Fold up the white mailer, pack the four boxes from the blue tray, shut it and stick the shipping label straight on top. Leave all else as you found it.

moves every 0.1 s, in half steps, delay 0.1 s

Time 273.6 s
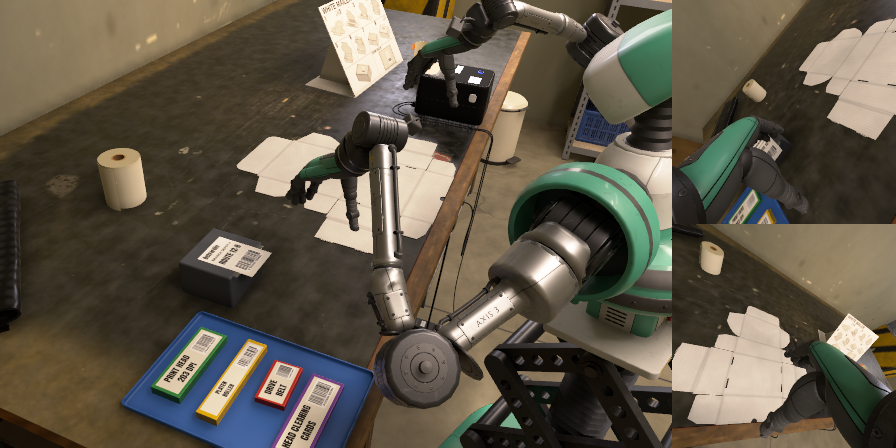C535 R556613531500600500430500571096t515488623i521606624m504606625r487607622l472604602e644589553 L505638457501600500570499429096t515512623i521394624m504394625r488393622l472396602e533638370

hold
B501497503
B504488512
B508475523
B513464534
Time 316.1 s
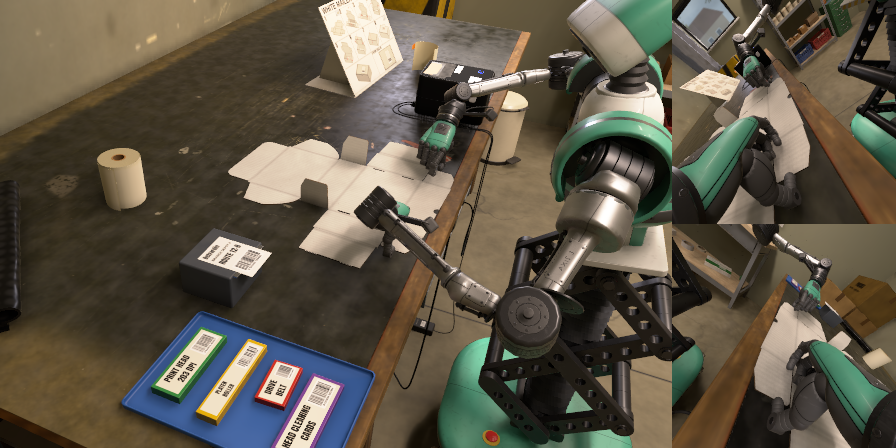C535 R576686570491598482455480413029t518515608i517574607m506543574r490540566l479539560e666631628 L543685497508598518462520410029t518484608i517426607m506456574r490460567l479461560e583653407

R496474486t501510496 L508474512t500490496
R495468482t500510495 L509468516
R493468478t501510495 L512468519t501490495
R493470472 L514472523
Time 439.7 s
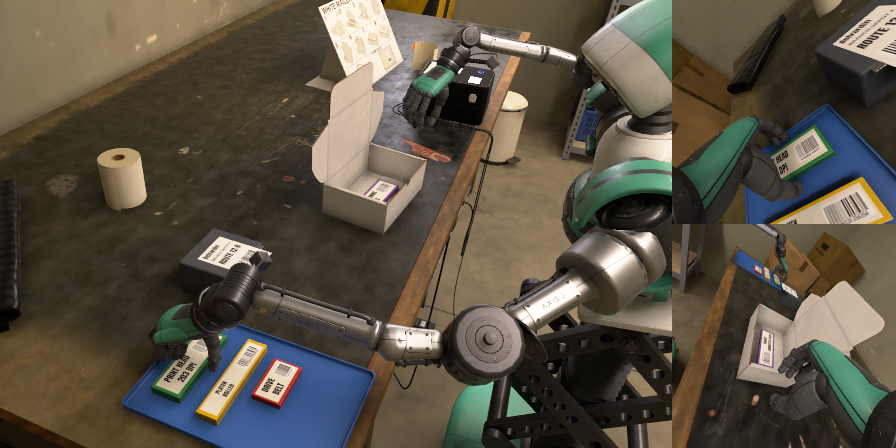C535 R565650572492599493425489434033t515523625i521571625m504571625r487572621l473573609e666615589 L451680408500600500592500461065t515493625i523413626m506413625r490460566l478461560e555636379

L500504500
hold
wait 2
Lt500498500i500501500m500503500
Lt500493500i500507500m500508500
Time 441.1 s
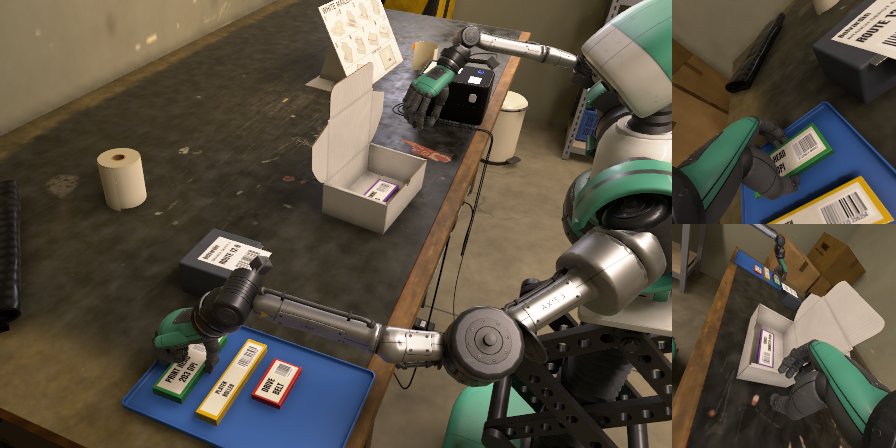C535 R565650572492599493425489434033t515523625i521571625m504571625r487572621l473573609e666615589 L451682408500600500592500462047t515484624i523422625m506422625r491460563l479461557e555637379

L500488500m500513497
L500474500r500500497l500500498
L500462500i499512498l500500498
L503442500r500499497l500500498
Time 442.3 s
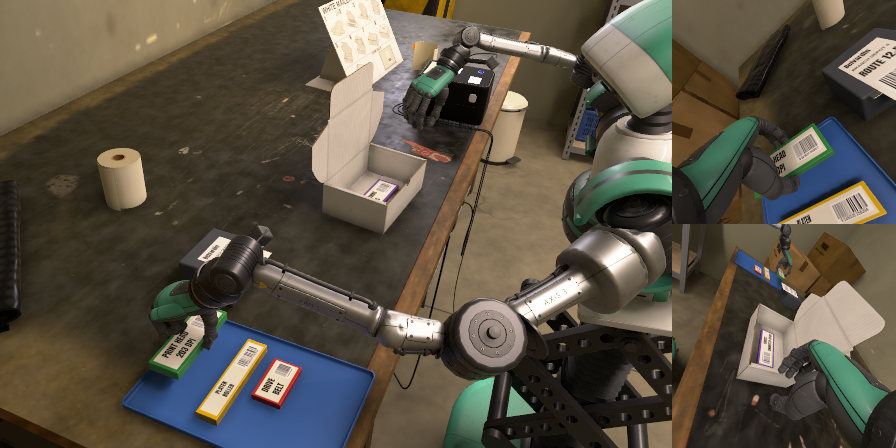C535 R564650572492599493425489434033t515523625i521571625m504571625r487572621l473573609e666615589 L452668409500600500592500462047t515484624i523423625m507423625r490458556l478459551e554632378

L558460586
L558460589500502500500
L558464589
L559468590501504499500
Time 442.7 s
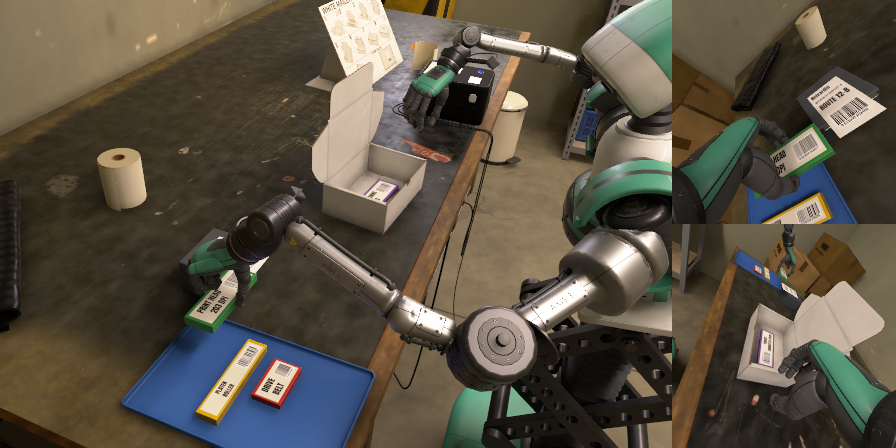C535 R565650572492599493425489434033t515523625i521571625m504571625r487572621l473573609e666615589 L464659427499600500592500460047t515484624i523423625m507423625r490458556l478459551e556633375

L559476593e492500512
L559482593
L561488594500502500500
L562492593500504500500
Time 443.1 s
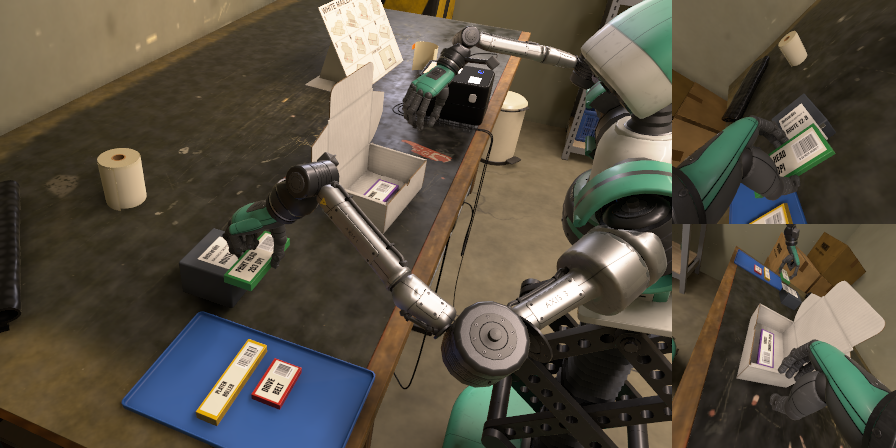C535 R565650572492599493425489434033t515523625i521571625m504571625r487572621l473573609e666615589 L477655447500600500591500459047t515484624i523423625m507423625r490458556l478459551e555633377

L562498593
L559498593501502499500
L559498593501504499500
L561498594e483504552
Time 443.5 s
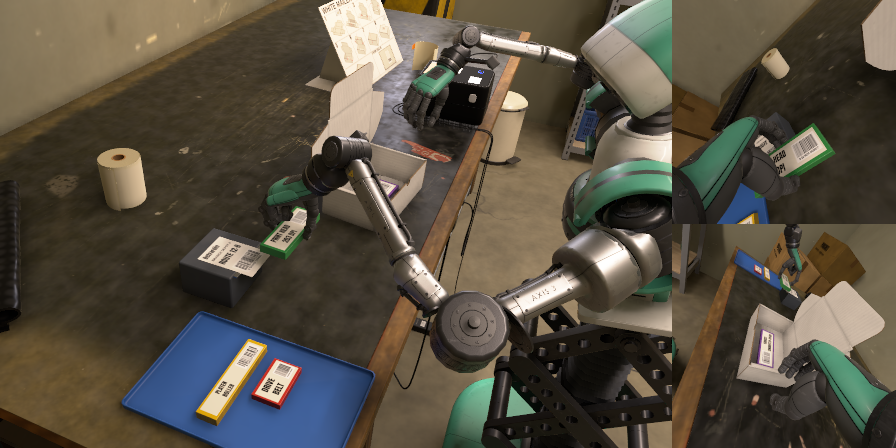C535 R565650572492599493425489434033t515523625i521571625m504571625r487572621l473573609e666615589 L490654467500600500590500457047t515484624i523423625m507423625r490458556l478459551e552636385

L562498593
L562498593500502500500
L561500591500504500500
L559498593500504500500
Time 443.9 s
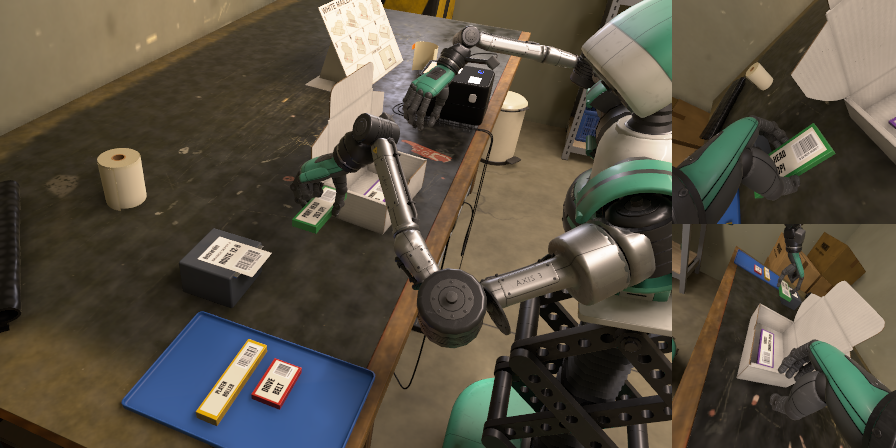C535 R565650572492599493425489434033t515523625i521571625m504571625r487572621l473573609e666615589 L503654487500600500590500455047t515484624i523423625m507423625r490458556l478459551e548638397

L561498594
L561498594500502500500e495496578
L561498591500504500500e498492578
L561498591e503492581
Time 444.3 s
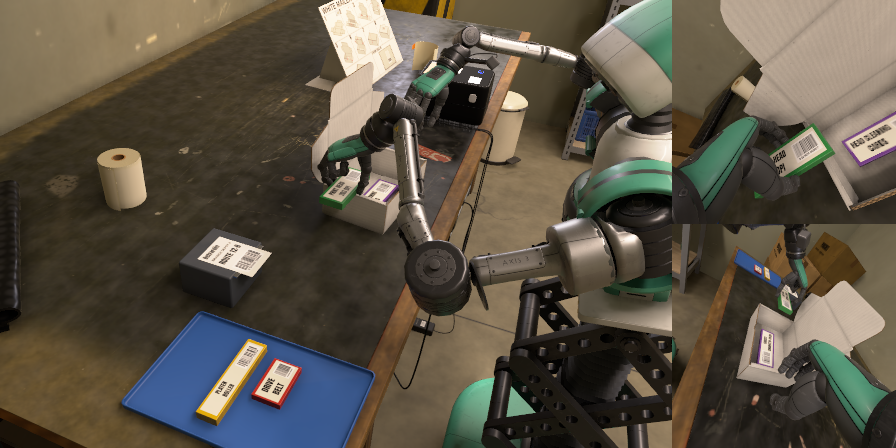C535 R565650572492599493425489434033t515523625i521571625m504571625r487572621l473573609e666615589 L516654507500600500589500454047t515484624i523423625m507423625r490458556l478459551e547638414

L561500591e509492583
L559502593500502500500
L555508589
L549520584
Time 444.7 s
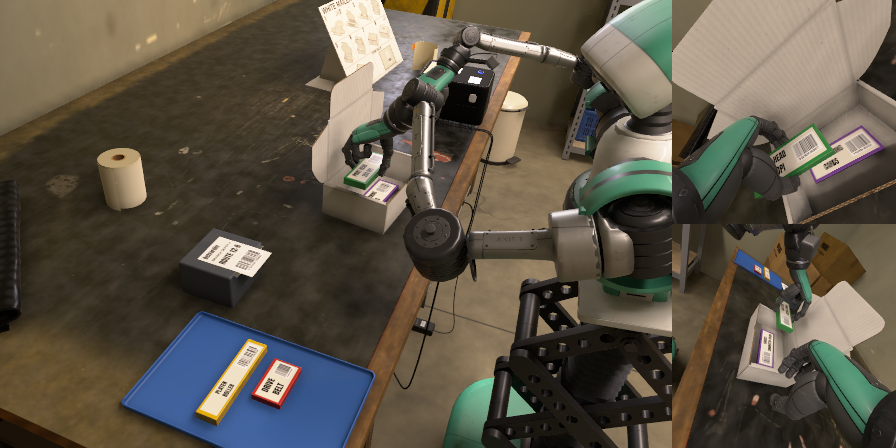C535 R565650572492599493425489434033t515523625i521571625m504571625r487572621l473573609e666615589 L529655527500600499588499452047t515484624i523423625m507423625r490458556l478459551e548636432

L536544564
L524568543
L511584518t503476495m499513497r500499499l500499500
L503586503e509534487
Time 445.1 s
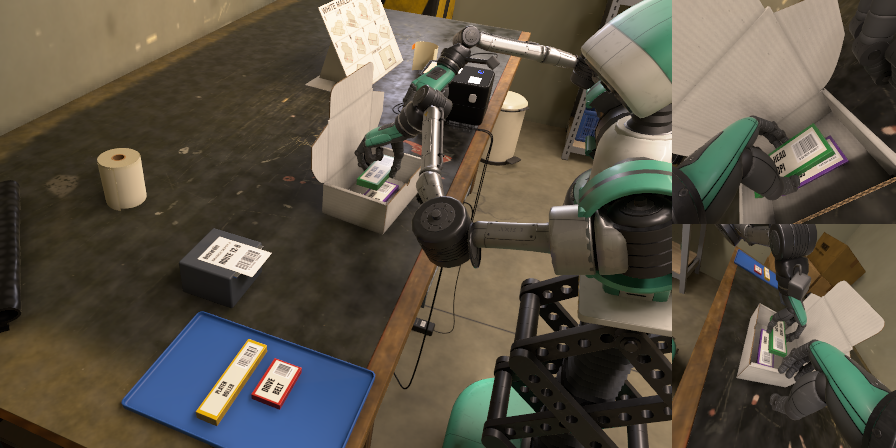C535 R565650572492599493425489434033t515523625i521571625m504571625r487572621l473573609e666615589 L536666539500600499588500452047t515484624i523423625m507423625r490458556l478459551e554638444

L499566499e505524486
L500540500e504516493
L501518499e502508494
hold
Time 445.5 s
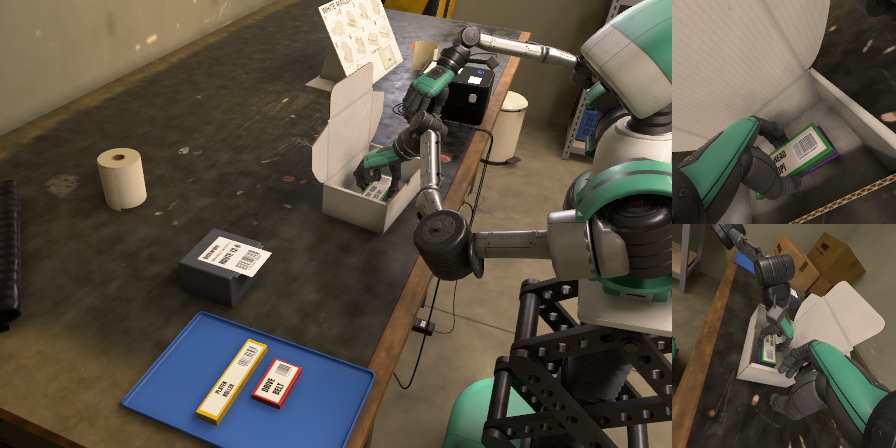C535 R565650572492599493425489434033t515523625i521571625m504571625r487572621l473573609e666615589 L536678539500600500588500452047t517485624i523423625m506423625r490457556l478458551e555644442

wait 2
Lt500482497i500509499m500509498
Lt500494500i500503500m500503500
Lt500501500i500499500m500499500
L500500500t500501500i500499500m500499500
Lt500501500i500498500m500498500
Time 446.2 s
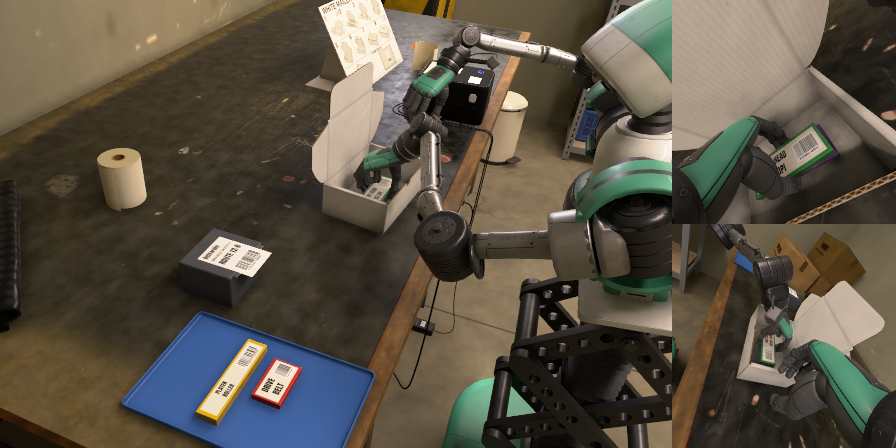C535 R565650572492599493425489434033t515523625i521571625m504571625r487572621l473573609e666615589 L536679539500600500588500452050t516487625i524422625m506422626r490457556l478458551e556644442

Lt500502500i500498500m500498500
Lt500505500i500494500m500494500r500501501l500501501
Lt499505500m500493500r500501502l501503503
Li500496500r500502506l501502505
Lr500501504l501501503
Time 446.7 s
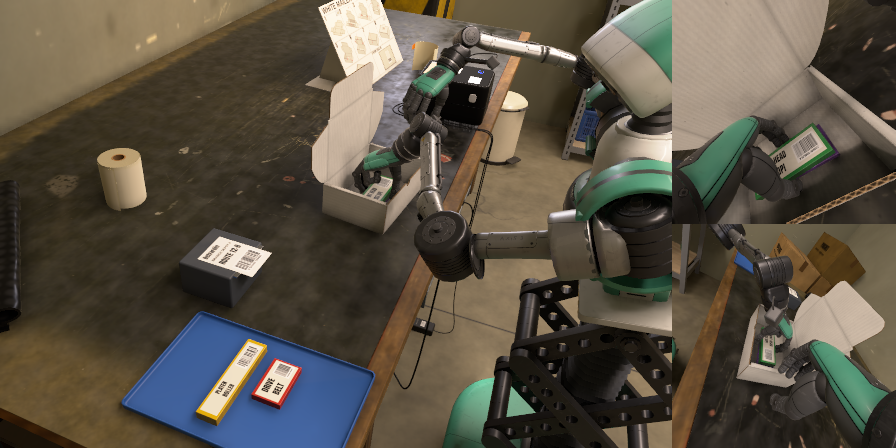C535 R565650572492599493425489434033t515523625i521571625m504571625r487572621l473573609e666615589 L536679539500600500588500452061t516492625i524416625m506415626r490458557l478460553e556644442

L500496500t499500500l500499504
L500488500r500500502l500501504
L500474500
L500442500r500500502l501501502
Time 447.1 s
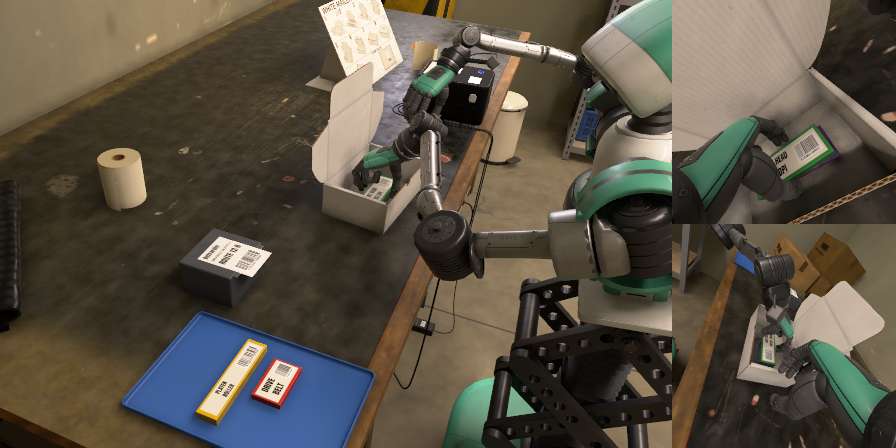C535 R565650572492599493425489434033t515523625i521571625m504571625r487572621l473573609e666615589 L536677539500600500588500452063t515492625i524415625m506414626r490459562l478461558e556644442

L500412497r500500502l501500501
L493406481r500500502
L482420460r500500502
L468450434r500500502e473486446
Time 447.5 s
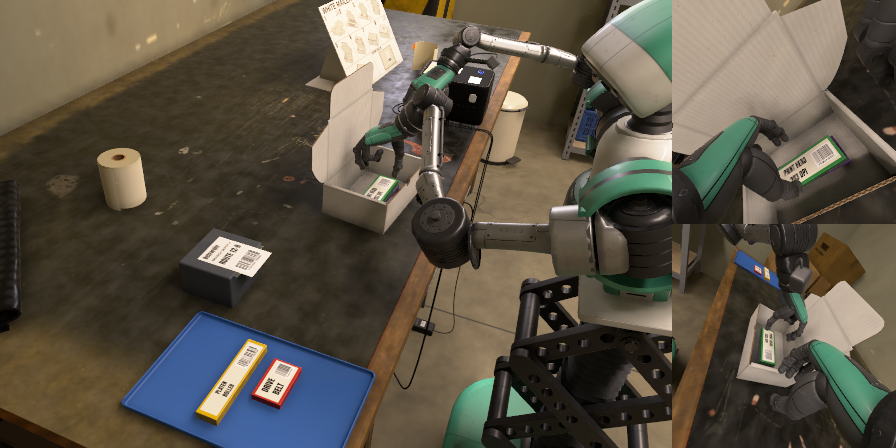C535 R565650572492599493425489434033t515523625i521571625m504571625r487572621l473573609e666615589 L535660537500600500588500452063t515492625i524415625m506414626r490459564l479461559e553638443

L459478413e473500422
L455494404e478510411
L456498402e485512409
L457496401e490510408
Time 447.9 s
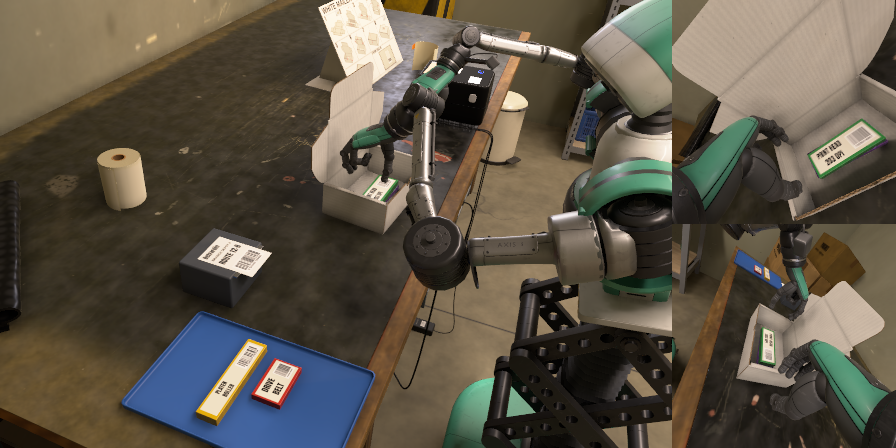C535 R565650572492599493425489434033t515523625i521571625m504571625r487572621l473573609e666615589 L526655518500600500588500452063t515492625i524415625m506414626r490459566l479461559e548638428

L463498400500498500500e496508408
L467500399500496500500
L468500397499494499500
L471500397499494499500
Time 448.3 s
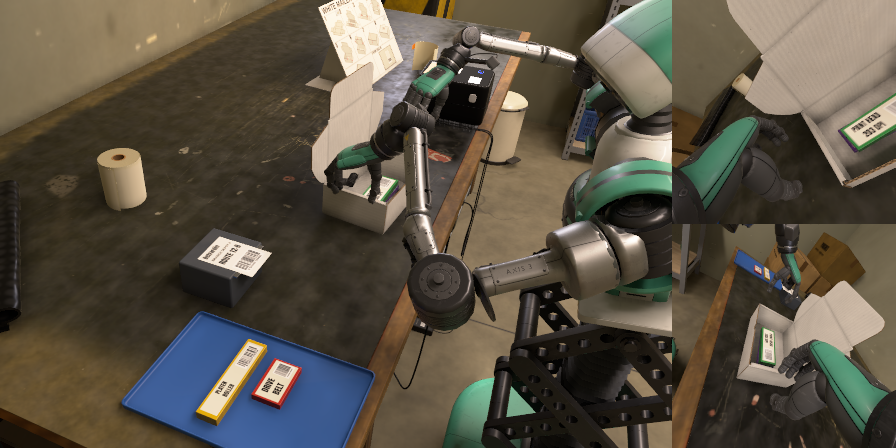C535 R565650572492599493425489434033t515523625i521571625m504571625r487572621l473573609e666615589 L518655497500600501589501454063t515492625i524415625m506414626r490459566l479461559e547640408

L471500397
L470500398499496499500
L470500398499494499500e529484413
L470500398e534478413
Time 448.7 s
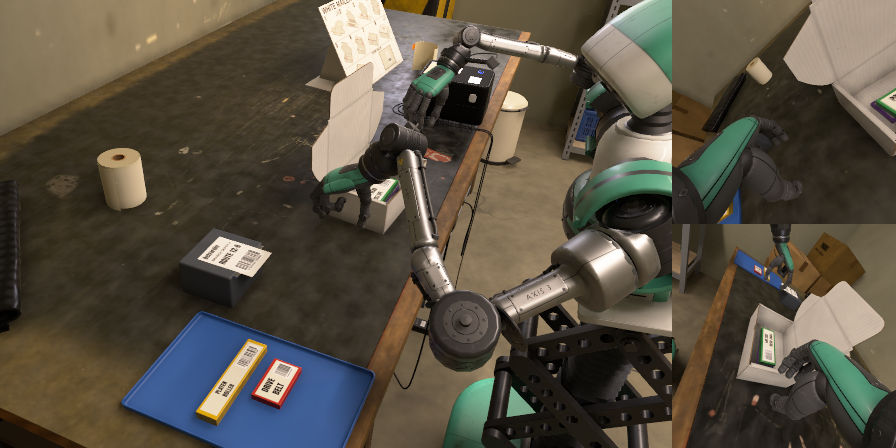C535 R565650572492599493425489434033t515523625i521571625m504571625r487572621l473573609e666615589 L512655475500600500590500457063t515492625i524415625m506414626r490459566l479461559e552640389

L471498397499496501500
L471500397499494501500
L470500398500494500500
L470500398499496499500
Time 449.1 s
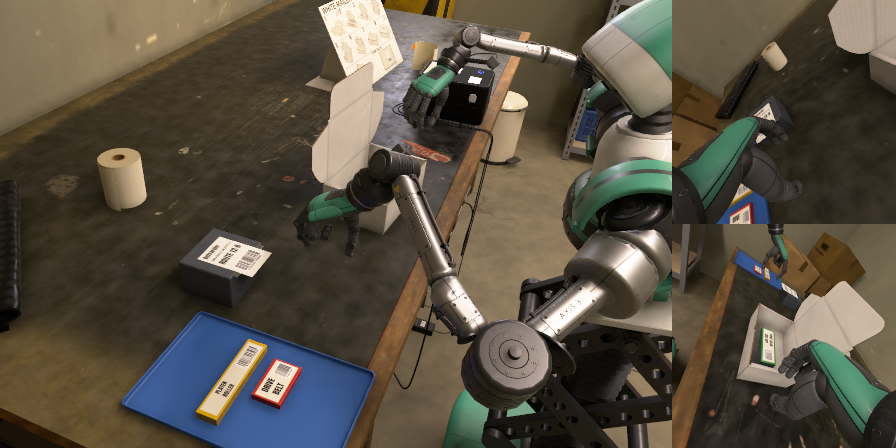C535 R565650572492599493425489434033t515523625i521571625m504571625r487572621l473573609e666615589 L505656453500600500592501461063t515492625i524415625m506414626r490459566l479461559e560635370

L473500398499496499500
L471500397500494500500
L470500398
L470506401500496500500
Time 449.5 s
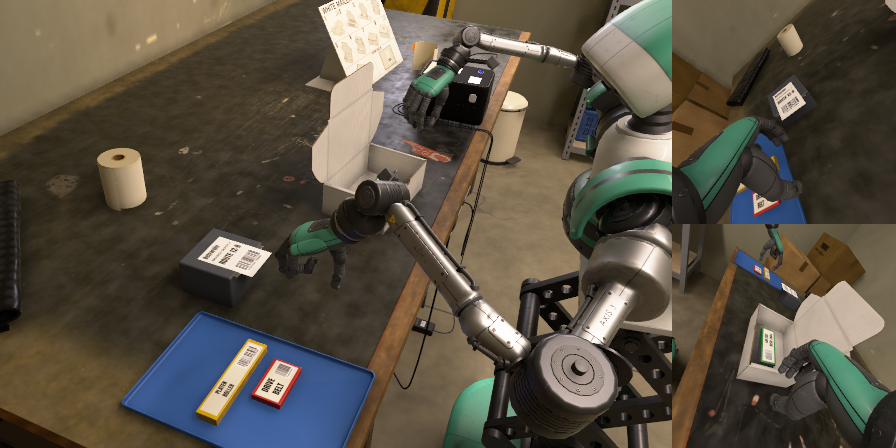C535 R565650572492599493425489434033t515523625i521571625m504571625r487572621l473573609e666615589 L499656430500600500593500464063t515492625i524415625m506414626r490459566l479461559e571627356

L473516404500494500500
L473530409
L475542416500496500500
L478552422500496500500
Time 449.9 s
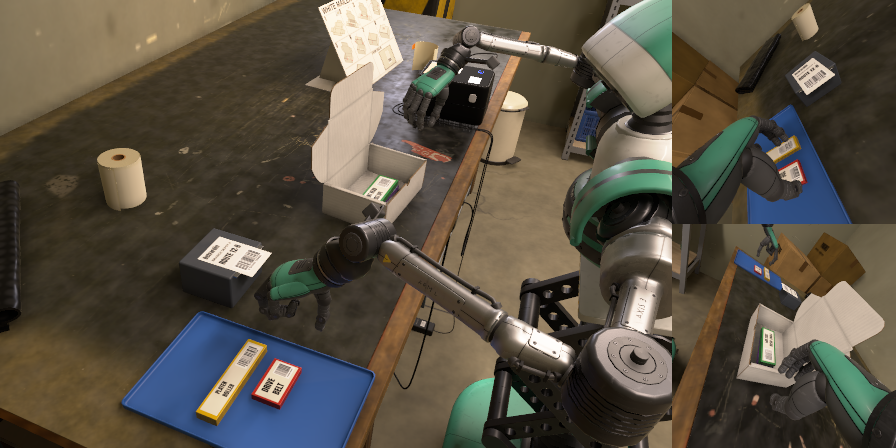C535 R565650572492599493425489434033t515523625i521571625m504571625r487572621l473573609e666615589 L493661410500600500594500467063t515492625i524415625m506414626r490459566l479461559e581616348

L482554430500496500500
L488536457
hold
hold
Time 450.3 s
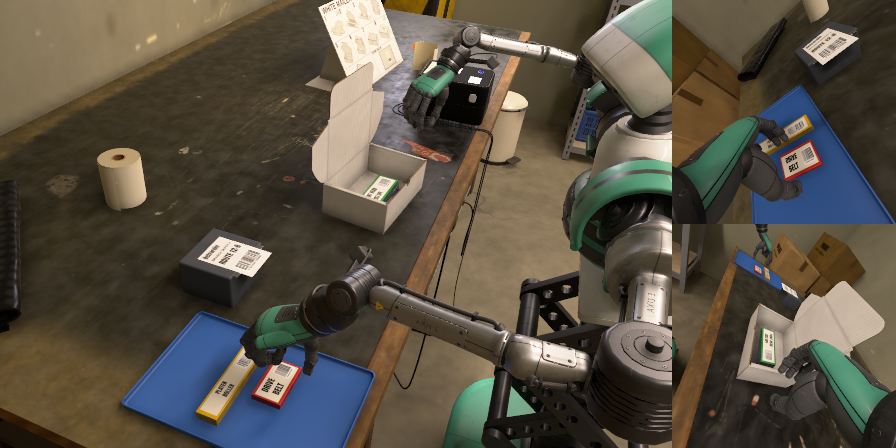C535 R565650571492599493425489434033t515523625i521571625m504571625r487572621l473573609e666615589 L489670398500600501595500469063t515492625i524415625m506414626r490459566l479461559e584611347

L501498501
L500502500
L495520503500506500500
L489540506500512500500
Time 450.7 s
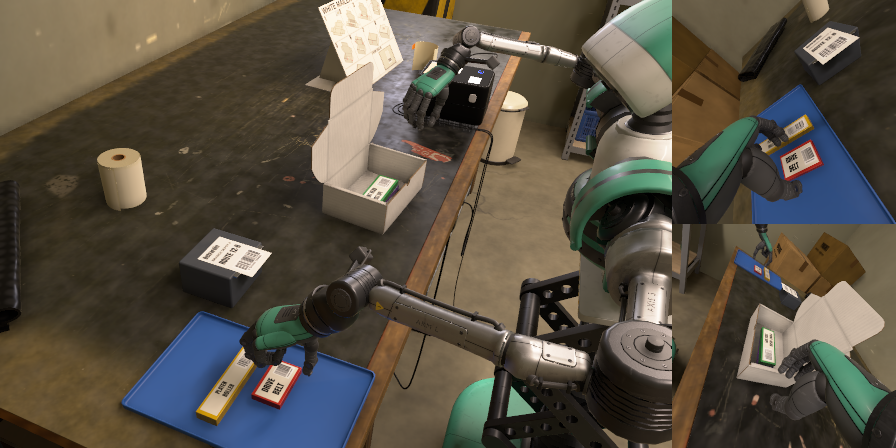C535 R565650572492599493425489434033t515523625i521571625m504571625r487572621l473573609e666615589 L489670399500600500595500468063t515492625i524415625m506414626r490459566l479461559e584611347

L490546505500510500500
L495538503500506500500
L499532501
L500526500
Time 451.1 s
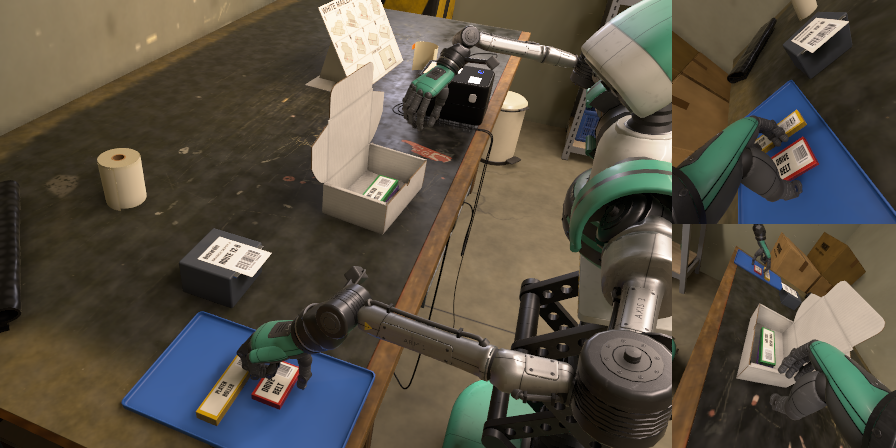C535 R564650572492599493425489434033t515523625i521571625m504571625r487572621l473573609e666615589 L487679400501600500593500462063t515492625i524415625m506414626r490459566l479461559e582616348

L500516500
hold
hold
L500504500499500499500
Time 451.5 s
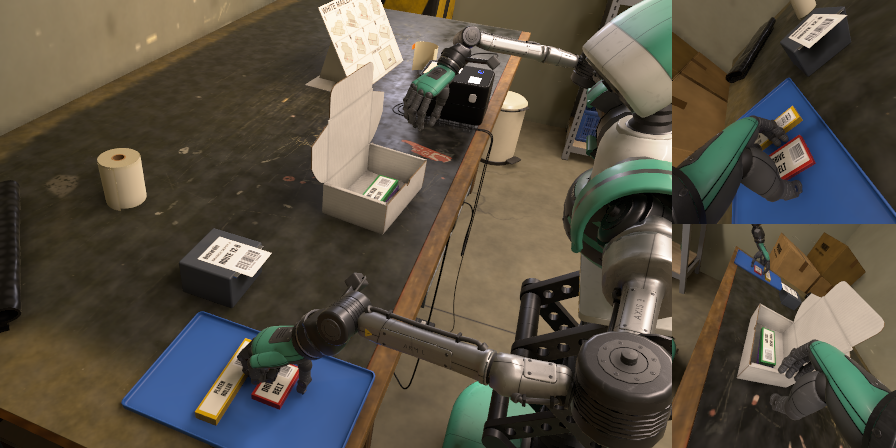C535 R565650572492599493425489434033t515523625i521571625m504571625r487572621l473573609e666615589 L487682400500600501593501462063t515492625i524415625m506414625r490459566l479461559e582617348

hold
hold
L501502499
L501498499
hold
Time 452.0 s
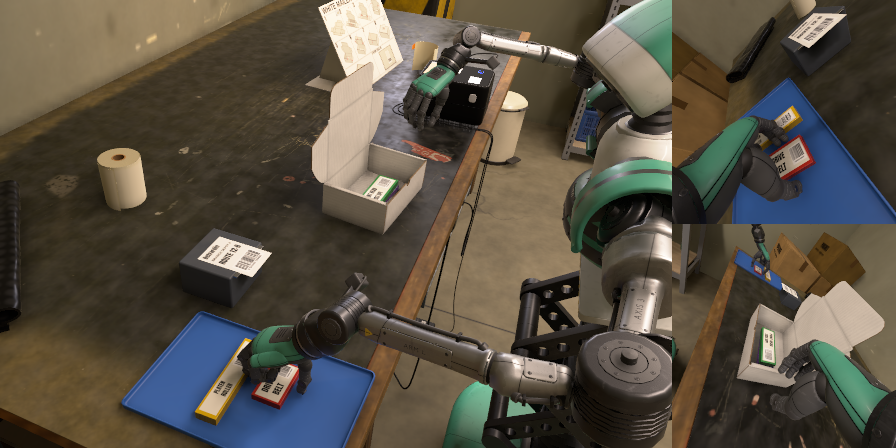C535 R565650572492599493425489434033t515523625i521571625m504571625r487572621l473573609e666615589 L487682400499600500593501462063t515492625i524415625m506414625r490459566l479461559e582617348

hold
Lt500498500i500503500m500503500
Lt500493500i500508500m500508500
Lt500489500i500512500m500512500
Lt500490500i500511500m500512500
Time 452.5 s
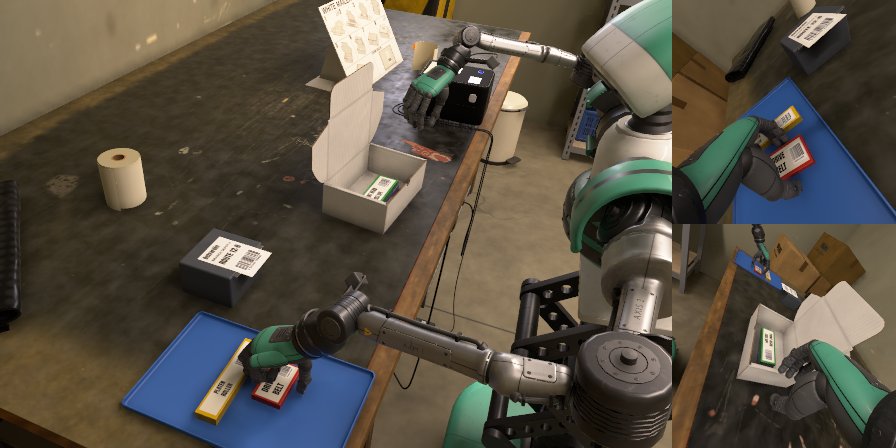C535 R565650572492599493425489434033t515523625i521571625m504571625r487572621l473573609e666615589 L487681400500600500593500462058t515490625i524418625m506417626r490459566l479461559e582617348

Lt500495500i500505500m500506500
Lt500496499i500501500m500501499
Lt501486498i499505499m500504498r500500498l500499498
Lt502477496i499509498m500509497r500500497l501500497
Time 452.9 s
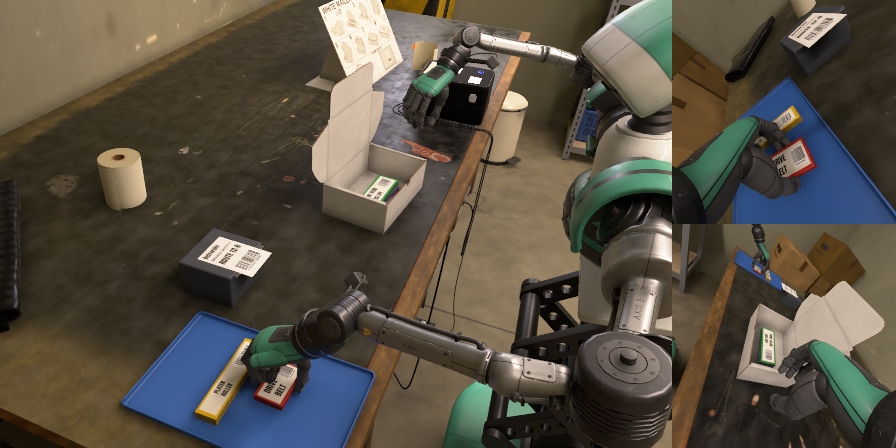C535 R565650572492599493425489434033t515523625i521571625m504571625r487572621l473573609e666615589 L487681400500600500593500462047t515486625i524425626m506424626r490459566l479461559e582617348

Lt502477496i499511498m499511497l501500497
L500494500t502476495i499513498m499513497r500500497l501500498
L500488500r500500497l500500498
L500476500l500500498
